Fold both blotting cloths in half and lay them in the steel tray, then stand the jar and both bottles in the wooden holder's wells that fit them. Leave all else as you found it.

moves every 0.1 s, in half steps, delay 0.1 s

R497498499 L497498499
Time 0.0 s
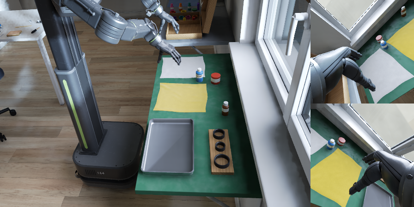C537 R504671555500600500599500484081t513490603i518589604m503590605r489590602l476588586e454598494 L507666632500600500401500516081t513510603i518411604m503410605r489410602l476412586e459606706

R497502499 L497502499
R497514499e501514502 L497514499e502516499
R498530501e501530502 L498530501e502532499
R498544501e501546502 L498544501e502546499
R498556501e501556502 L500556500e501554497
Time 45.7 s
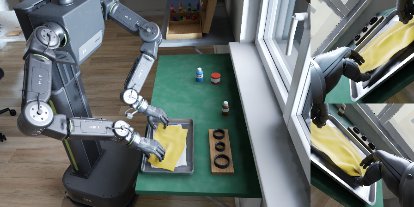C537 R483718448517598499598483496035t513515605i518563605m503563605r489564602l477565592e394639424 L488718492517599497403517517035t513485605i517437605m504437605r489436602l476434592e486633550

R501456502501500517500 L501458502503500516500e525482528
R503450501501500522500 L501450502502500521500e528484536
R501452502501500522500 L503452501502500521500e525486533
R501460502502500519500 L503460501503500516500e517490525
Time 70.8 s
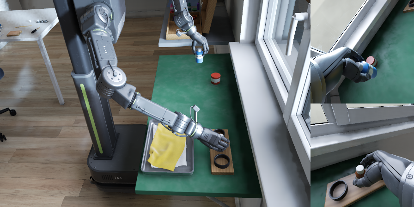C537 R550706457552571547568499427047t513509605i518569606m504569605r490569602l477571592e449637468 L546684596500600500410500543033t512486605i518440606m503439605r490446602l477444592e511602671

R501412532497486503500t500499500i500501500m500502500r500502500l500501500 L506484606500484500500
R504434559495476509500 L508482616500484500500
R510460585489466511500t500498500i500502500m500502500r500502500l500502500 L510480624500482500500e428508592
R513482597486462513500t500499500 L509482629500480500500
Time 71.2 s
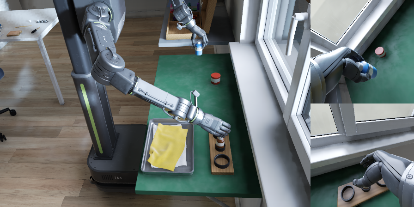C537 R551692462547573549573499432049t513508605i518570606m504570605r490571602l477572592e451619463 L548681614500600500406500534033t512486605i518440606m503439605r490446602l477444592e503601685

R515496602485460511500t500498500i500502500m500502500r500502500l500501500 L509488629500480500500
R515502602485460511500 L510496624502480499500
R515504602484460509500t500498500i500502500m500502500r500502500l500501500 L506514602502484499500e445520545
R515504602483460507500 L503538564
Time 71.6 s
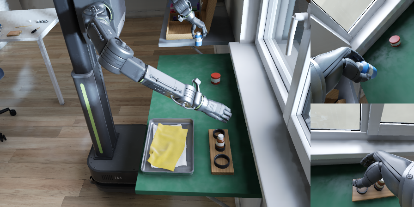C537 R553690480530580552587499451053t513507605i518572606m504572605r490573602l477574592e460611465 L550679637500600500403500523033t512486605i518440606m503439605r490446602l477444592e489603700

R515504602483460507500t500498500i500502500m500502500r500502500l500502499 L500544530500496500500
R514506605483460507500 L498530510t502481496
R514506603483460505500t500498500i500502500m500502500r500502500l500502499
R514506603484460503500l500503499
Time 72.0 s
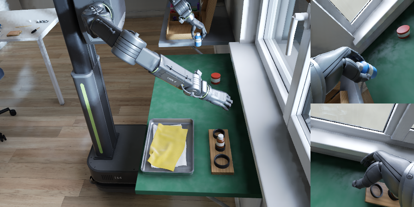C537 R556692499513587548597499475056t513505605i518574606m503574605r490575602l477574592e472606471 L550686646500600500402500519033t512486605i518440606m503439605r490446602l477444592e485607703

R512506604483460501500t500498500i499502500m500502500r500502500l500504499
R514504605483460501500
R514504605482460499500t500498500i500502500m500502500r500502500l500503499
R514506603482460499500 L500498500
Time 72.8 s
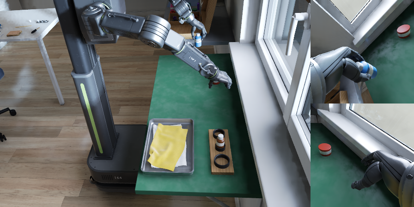C537 R561695535493595529597500525065t513501605i518578606m503578606r490579602l477578591e493603490 L550686646500600500402500519033t513486605i518440606m503439605r490446602l477444592e486607703

R510506605484460494500t500498500i500502500r500502500l499504499
R511506602485462491500m500501500
R511504602485462489500t500498500i500502500m500502500r500502500l499503499
R511506602486460488500l500502499
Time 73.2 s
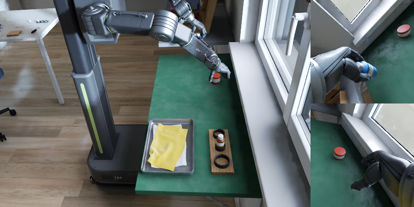C537 R563697554491598517588500548069t513499605i518580606m503580605r490581602l477580590e501604503 L550686646500600500402500519033t513486605i518440606m503439605r490446602l477444592e485607703

R509506603486460488500t500498500m500502500r500502500l500502499
R509506603488460488500
R509514598488462488500t500498500i500501500m500502500
R506532591490464487500t500499500r500501500
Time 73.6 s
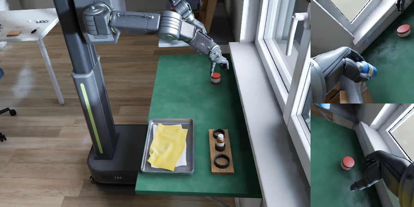C537 R566698573494600506573500569073t512496605i518582606m503582605r489583602l477581589e505610516 L550686646500600500402500519033t513486605i518440606m503439605r490446602l477444592e485607703

R504548570492472491500
R502558540
R500550515498494496500
R498530501
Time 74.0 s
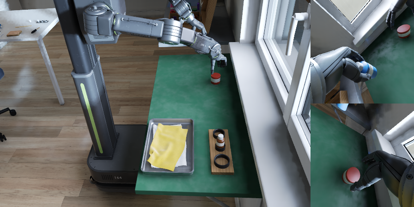C537 R567706586499600499559501581075t512495605i518583606m503583605r489584602l477582589e506622527 L550686646500600500402500519033t513486605i518440606m503439605r490446602l477444592e485607703

hold
hold
hold
hold
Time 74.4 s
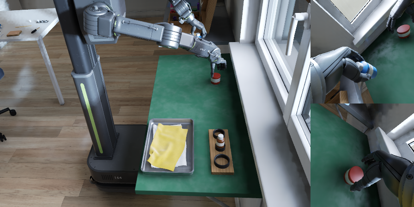C537 R567710586500600500558500581075t512495605i518583606m503583605r489584602l477582589e505626528 L550686646500600500402500519033t513486605i518440606m503439605r490446602l477444592e485607703

L497498499
L497498497
R496496495
hold
L498496496
hold
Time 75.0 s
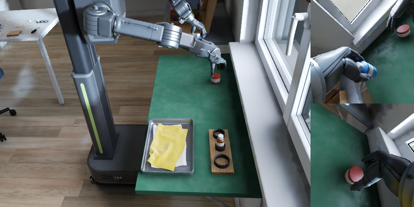C537 R567709586500600500558500581075t512495605i518583606m503583605r489584602l477582589e505626528 L550686646500600500402500519033t513486605i518440606m503439605r490446602l477444592e485607703

hold
L497498499
R497506499r500497500l500499500
R497520499t500506501i500498500m500499500
R497532499t500502500i500499500m500498500r500499500l500499501
R497536499502502499500t500503500i500497500m500496500r500497500
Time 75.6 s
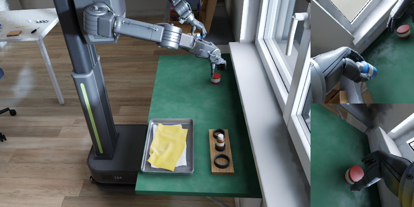C537 R567711586500600500558500581073t512497605i518582606m503583605r489581602l477579590e505628528 L550686646500600500402500519033t513486605i518440606m503439605r490446602l477444592e485607703

R497528497i500499500m500501500
R497516497t500505501i500498500m500499500
Rt500500499i500500499m500498500
Rt500502500i500501500m500499500
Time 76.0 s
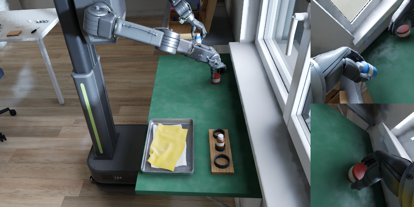C537 R567716586500600500559500581068t513500605i518580606m503582605r490579602l477580590e503633530 L550686646500600500402500519033t513486605i518440606m503439605r490446602l477444592e485607703

Rt500507500i500497500m500498500r500497500l500497501
Rt500502500i500496500m500496500r500496500l500490502
Rt500502500m500495500r500496500
Rt500502500i500497500m500495500r500496500l500493501
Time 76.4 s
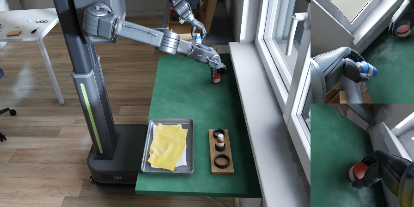C537 R567717586500600500559500581060t513505605i518577606m503578605r490576602l477575591e503634531 L550686646500600500402500519033t513486605i518440606m503439605r490446602l477444592e485607703

Ri500496500m500495500r500495500l500495500
Ri500496500m500495500r500495500l500496500
Rt500502500i500496500m500495500r500495500l500496500
Ri500496500m500495500r500495500l500496500
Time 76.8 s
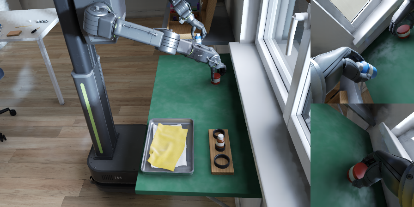C537 R568717586500600500559500581053t513507605i518572606m503572605r490570602l477566592e503634531 L550686646500600500402500519033t513486605i518440606m503439605r490446602l477444592e485607703

Ri500496500m500495500r500495500l500496500
Rt500497500i500496500m500495500r500495500l500496500
Ri500495500m500495500r500495500l500495500
Ri500495500m500500499r500495500l500495500
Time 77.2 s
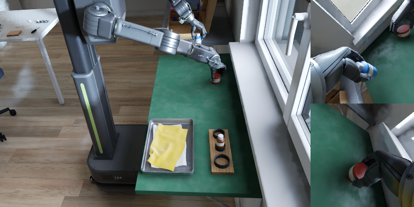C537 R568717586500600500559500581048t513507605i517568606m503566606r490564602l477562592e503633531 L550686646500600500402500519033t513486605i518440606m503439605r490446602l477444592e485607703

Rt500498500i500495500m500501500r500494500l500495500
Ri500499500m500499500r500498500l500502500
Rt500507500i500496499m500496500
Rt501515499i500493498m500494499
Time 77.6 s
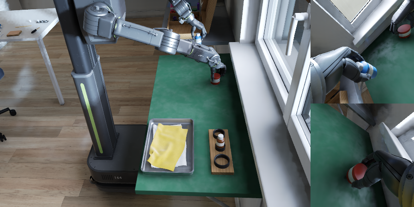C537 R568717586500600500559500581049t512503605i518564606m503565605r490558602l477557592e503633531 L550686646500600500402500519033t513486605i518440606m503439605r490446602l477444592e485607703

Rt501518498i500491498
Rt501516499m500495499
Rt500518498i499487498m500492498r500497500l500497500
hold
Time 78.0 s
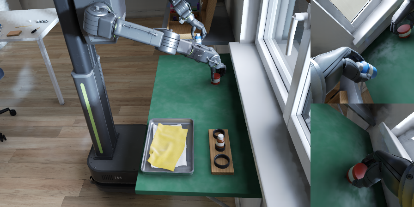C537 R568717586500600500559500581044t513507605i518563605m503563605r490559602l477560592e503634531 L550686646500600500402500519033t513486605i518440606m503439605r490446602l477444592e485607703

Rr500497500
hold
hold
R496476500
R496454500
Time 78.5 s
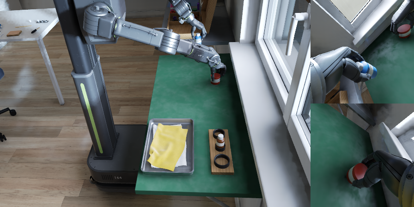C537 R568717586500600500559500581043t512506605i517562605m503562605r490556602l477557592e503634531 L550686646500600500402500519033t513486605i518440606m503439605r490446602l477444592e485607703

R497424499
R497406497
R497392499
R495392498
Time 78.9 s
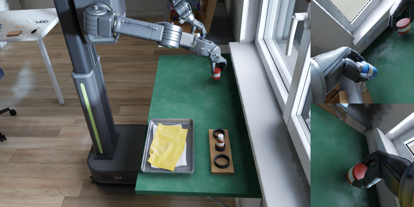C537 R568706586501600500559499581043t512506605i517562605m503562605r490556602l477557592e505623526 L550686646500600500402500519033t513486605i518440606m503439605r490446602l477444592e485607703

R496406500
R496426500
R497454499
hold
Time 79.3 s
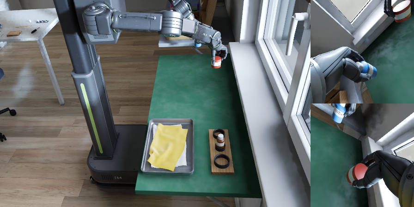C537 R567689586501600500559499581043t512506605i517562605m503562605r490556602l477557592e507610522 L550686646500600500402500519033t513486605i518440606m503439605r490446602l477444592e485607703

hold
hold
hold
B500498499
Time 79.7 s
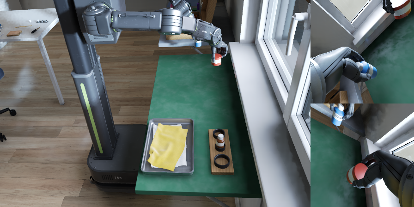C537 R567687586500600500559500581043t512506605i517562605m503562605r490556602l477557592e506608521 L550686646500600500402500519033t513486605i518440606m503439605r490446602l477444592e485607703

B501491497
B502482493
B503472490
B504463486
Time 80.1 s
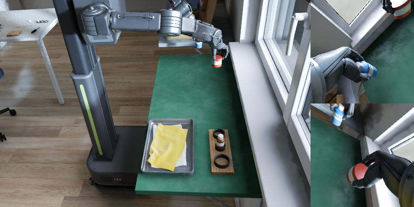C537 R567686579500600500560500580043t512506605i517562605m503562605r490556602l477557592e506609516 L551686639500600499402500520033t513486605i518440606m503439605r490446602l477444592e487607699

B505455483
B505449480
B506443478
B506438477
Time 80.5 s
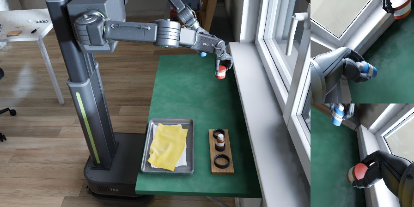C537 R567687550500600500564500577043t512506605i517562605m503562605r490556602l477557592e502609493 L554686611500600500403500525033t513486605i518440606m503439605r490446602l477444592e492607676

B507434475
B507432474
B507431474
B506432474
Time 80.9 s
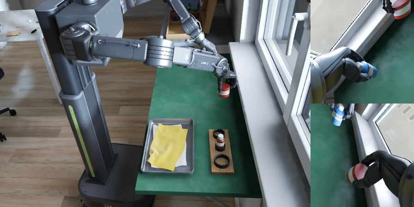C537 R563687510500600500570500572043t512506605i517562605m503562605r490556602l477557592e495608459 L555686571500600500405500532033t513486605i518440606m503439605r490446602l477444592e498607642

B506434475
B506437476
Lt500482496m501506498 B506442478
B505448480
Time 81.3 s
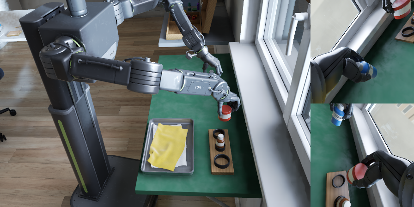C537 R556686471500600500575500566043t512506605i517562605m503562605r490556602l477557592e484608425 L553686533500600500408500539033t513486605i518440606m503439605r490446602l477444592e501607608

B504455483
B504463486
B503472490
B502482493
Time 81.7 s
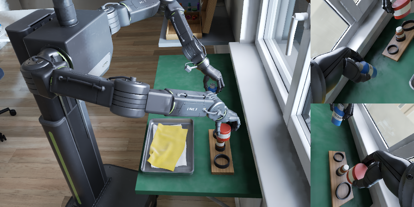C537 R550686446500600501578499562043t512506605i517562605m503562605r490556602l477557592e475608402 L549685508500600500410500544033t512486605i518440606m504439605r490446602l477444592e502607583

B501491496
Lt502481496
hold
hold
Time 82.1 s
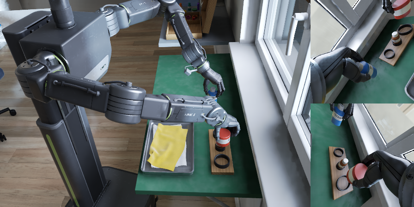C537 R549686442500600500579500562043t512506605i517562605m503562605r490556602l477557592e473608396 L549686504500600500411500545033t512486605i518440606m504439605r490446602l477444592e502607577

hold
hold
R496502495500508500500
R498506494500518500500e502500504
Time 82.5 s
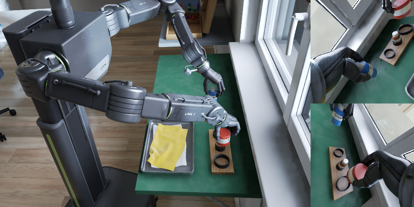C537 R549687442500600500579500561043t512506605i517562605m503562605r490556602l477557592e473609396 L549686504500600500411500545033t512486605i518440606m504439605r490446602l477444592e502607577

R499510494500528500500
R498514490500536500500e508486514
R499516487500540500500e508482518
R499516487500542500500e510494518 Lt503481496
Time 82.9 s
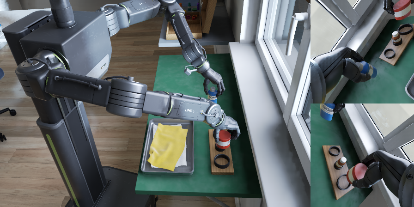C537 R550689440500600500589500546043t512506605i517562605m503562605r490556602l477557592e474606397 L549686504500600500411500545033t512486605i518440606m504439605r490446602l477444592e502607577

R498518490500542500500e507506510
R498522490499542498500e501528502 Le500502496
R499540492499536498500e497556499
R499558492499530498500e493580499
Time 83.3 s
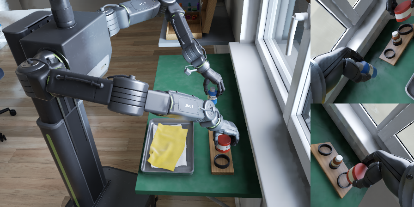C537 R550693439500600500597500522043t512506605i517562605m503562605r490556602l477557592e475607399 L549686504500600500411500545033t513486605i518440606m504439605r490446602l477444592e502607577

R499566494502518499500e490588502
R498560494e492578506
R497538497t499519498
R495518498499502498500
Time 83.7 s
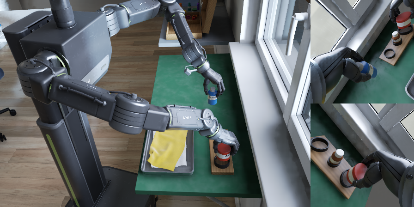C537 R550704438500600501599500512043t512506605i517562605m503562605r490555602l477557592e473620399 L549686504500600500411500545033t514486605i518440606m504439605r490446602l477444592e502607577

hold
R497498499t501519498r500498499
hold
hold
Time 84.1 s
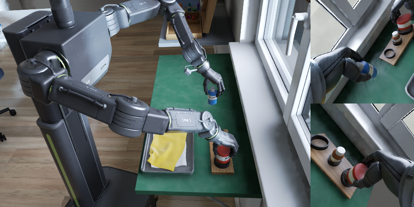C537 R550706438500600500599500511043t511506605i517562605m503562605r489555602l477557592e473623399 L549686504500600500411500545033t514486605i518440606m504439605r490446602l477444592e502607577

R494500501
R491504504
R491508504
R492510501
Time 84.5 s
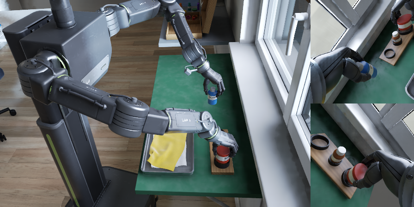C537 R550706438500600500599500511043t511506605i517562605m503562605r489555602l477557592e472623399 L549686504500600500411500545033t514486605i518440606m504439605r490446602l477444592e502607577

R496512500
R497512499
R497512499
R497512499
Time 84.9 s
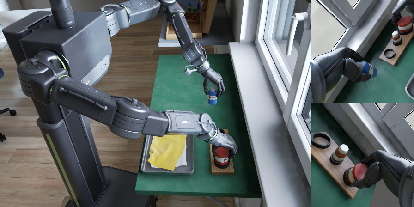C537 R549709438500600500599500511043t511506605i517562605m503562605r489555602l477557592e472625400 L549686504500600500411500545033t514486605i518440606m504439605r490446602l477444592e502607577

R496512500
R496512500
R497512499
R497508499 Lt500481496m500506499
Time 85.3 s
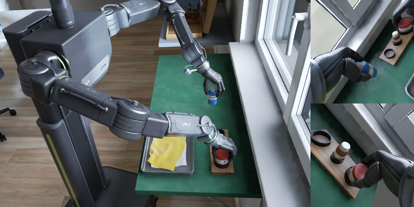C537 R549711438500600500599500511043t511506605i517562605m503562605r489555602l477557592e472627401 L549686504500600500411500545033t514486605i518440606m504439605r490446602l477444592e502607577

hold
hold
Rt501513499i500493499m500496499
Rt500503500i500498500m500499500r500499500
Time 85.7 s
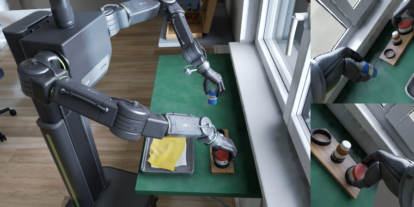C537 R549712438500600500599500511044t511506604i517562605m503562605r489555602l477557592e472628401 L549686504500600500411500545033t512486605i518440606m504439606r490446602l477444592e502607577

Rt500499500i500501500m500501500r500501500l500501500
Rt500499500i500501500m500502500r500502500l500502500
Rt500499500i500502500m500502500r500503500l500503500
Rt500498500i500503500m500503500r500503500l500503500 Lt502482496
Rt500494500i500509500m500509500r500509500l500509500
Rt501492500i500513500m500513500r500517500l500515500
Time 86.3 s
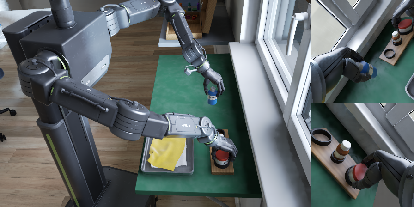C537 R549712438500600500599500511051t511502604i517566606m503566605r489559602l477561592e472628401 L549686504500600500411500545033t513486605i518440606m504439606r490446602l477444592e502607577

Rt501496500r500515501l500515499
Rt501501500m501506500r500512500l501509498
Rt500504500l501505498
Rt500503500l500503499
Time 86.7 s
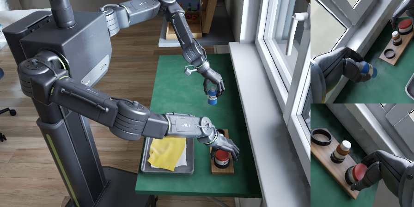C537 R549712438500600500599500511067t512498604i518578606m503578605r489576603l477577591e472628401 L549686504500600500411500545033t513486605i518440606m504439606r490446602l477444592e502607577

hold
Rr500501500
hold
hold
R496476500 L499502478500504500500
